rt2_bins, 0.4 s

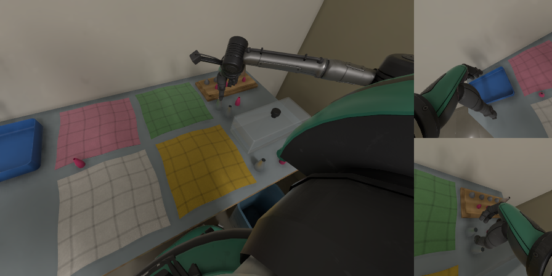R 481 -408 82, -1 0 -100, 75 -66 0, 41, tips 15 19 125, 23 74 125, 7 75 126, -10 40 66, -21 39 60. L 546 241 276, 0 0 -100, -100 0 0, 96, tips 15 12 123, 21 -106 124, 4 -106 125, -13 -107 122, -28 -104 102. Base. Head -36 49. Camera 109 -45 482, 45 -38 -80, -58 -81 6

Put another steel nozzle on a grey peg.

0 128 129 124 128 128 128 146 128 128 128 128 128 128 128 128 128 128 128 128 128 128 128 128 128 128 128 128 128 0 128 128 128 128 128 128 128 128 128 128 128 128 128 128 128 128 128 128 128 128
